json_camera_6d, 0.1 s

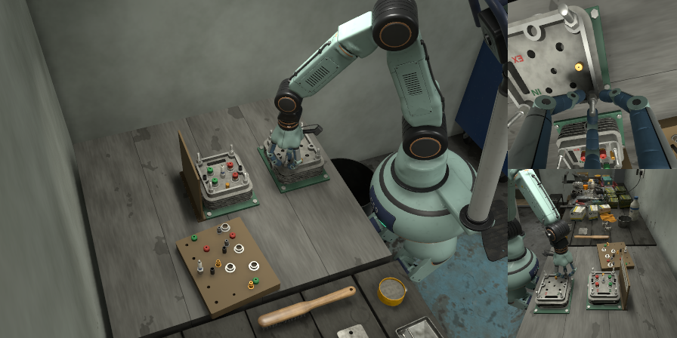R 97 -24 1663, 0 69 73, -38 67 -64, 25, tips 0 -21 147, 18 10 146, -18 10 146. Base. Camera 1287, 1 -69 -73
{"arm": {"position": [0.097, -0.024, 1.663], "rotation": [0.926, 0.274, -0.261, -0.378, 0.672, -0.637], "gripper": 0.025, "thumb": [0.000, -0.021, 0.147], "index": [0.018, 0.010, 0.146], "middle": [-0.018, 0.010, 0.146]}, "base": [0.000, 0.000, 0.000]}

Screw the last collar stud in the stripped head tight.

{"arm": {"position": [0.098, -0.024, 1.663], "rotation": [0.999, -0.039, 0.036, 0.053, 0.726, -0.686], "gripper": 0.025, "thumb": [0.000, -0.021, 0.146], "index": [0.018, 0.011, 0.146], "middle": [-0.018, 0.011, 0.146]}, "base": [0.000, 0.000, 0.000]}
